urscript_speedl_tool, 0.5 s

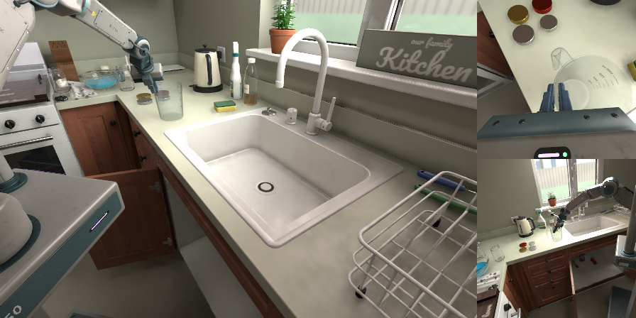R -349 285 1012, -3 82 57, 99 -6 14, 7. Camera 1318, 0 52 85, 100 0 0

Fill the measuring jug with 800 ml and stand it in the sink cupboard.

speedl(in_tool([0.022, 0.011, -0.054, 0.00, 0.00, 0.00]), a=5)
rq_move(255)
